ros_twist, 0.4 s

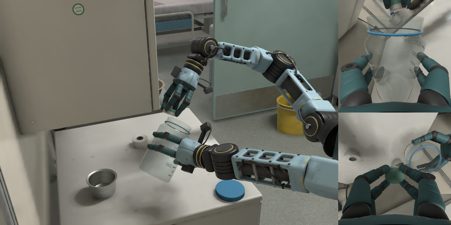R 498 -413 182, 62 30 -72, -4 93 36, 18, tips 19 -17 130, 19 17 130, -19 18 130, -19 -18 130. L 550 -291 124, 39 -88 -28, -70 -9 -71, 89, tips 19 53 131, 19 -52 132, -19 -52 132, -19 53 132. Camera 780 525 675, -25 -85 -46, -95 30 -4

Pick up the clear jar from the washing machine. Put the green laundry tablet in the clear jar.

right_twist: {linear: {x: -0.006, y: 0.128, z: -0.001}, angular: {x: 0.03, y: -0.16, z: 0.19}}
right_gripper: {position: 0.003}
right_thumb: {thumb_x: 0.000, thumb_y: 0.000, thumb_z: 0.000}
right_index: {index_x: 0.000, index_y: 0.000, index_z: 0.000}
right_middle: {middle_x: 0.000, middle_y: 0.000, middle_z: 0.000}
right_ring: {ring_x: 0.000, ring_y: 0.000, ring_z: 0.000}
left_twist: {linear: {x: 0.006, y: 0.005, z: 0.002}, angular: {x: 0.02, y: -0.05, z: -0.02}}
left_gripper: {position: 0.074}
left_thumb: {thumb_x: 0.000, thumb_y: 0.000, thumb_z: 0.000}
left_index: {index_x: 0.000, index_y: 0.000, index_z: 0.000}
left_middle: {middle_x: 0.000, middle_y: 0.000, middle_z: 0.000}
left_ring: {ring_x: 0.000, ring_y: 0.000, ring_z: 0.000}
